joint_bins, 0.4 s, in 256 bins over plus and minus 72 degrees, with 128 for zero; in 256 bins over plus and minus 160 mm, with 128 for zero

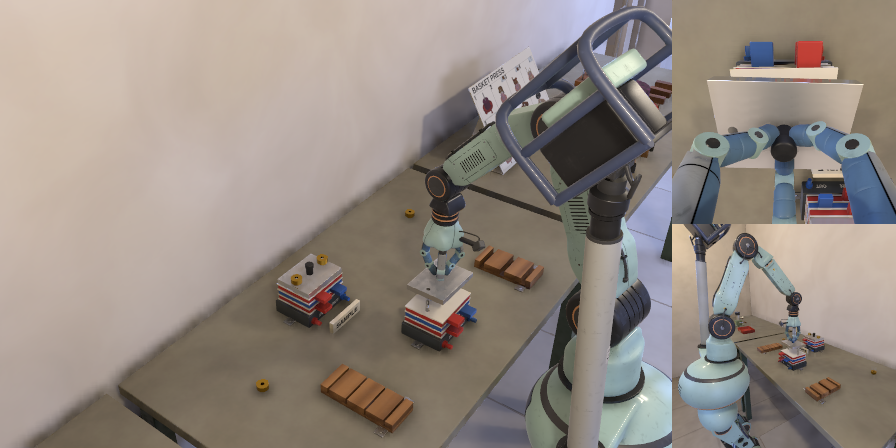R joints 8 11 122 1 41 -69, 386 -57 170, 1 0 -100, 50 87 0, 11, tips 0 -13 145, 11 7 145, -12 7 146. Torso joints 308. Base. Camera -297 1160 1269, 52 -64 -57, -78 -62 -2

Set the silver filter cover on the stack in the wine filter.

128 128 130 128 125 126 36 128 128 128 128 128 128 128 128 128 128 128 128 128
